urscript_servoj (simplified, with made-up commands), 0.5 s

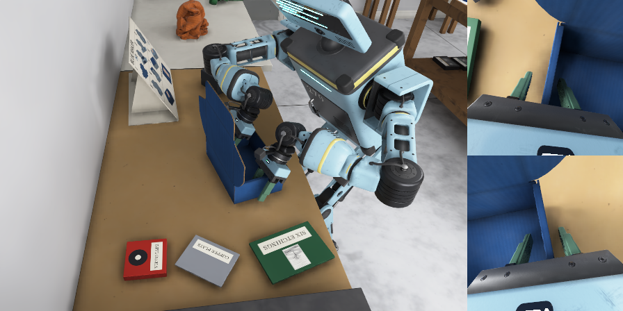R joints 118 16 -89 111 56 -102 96, 509 -37 31, 48 -15 -86, -11 -99 11, 52. L joints 119 50 -90 124 56 -83 68, 532 211 31, 49 4 -87, -12 -99 -11, 51. Torso joints 306. Base. Camera 992 828 841, -39 -65 -66, -87 49 3
right: servoj([2.0575, 0.2776, -1.5593, 1.9419, 0.9809, -1.7855, 1.6828])
right: rq_move(134)
left: servoj([2.0748, 0.8762, -1.5664, 2.1653, 0.9854, -1.4567, 1.1781])
left: rq_move(136)
set_torso([0.306])
set_base([0.000, 0.000, 0.0000])

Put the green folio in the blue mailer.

right: servoj([2.2560, 0.3163, -1.5114, 1.9497, 1.2966, -1.7539, 1.6839])
right: rq_move(107)
left: servoj([2.2078, 0.9068, -1.4540, 2.1449, 1.2859, -1.5593, 1.0896])
left: rq_move(106)
set_base([0.000, 0.000, -0.0006])
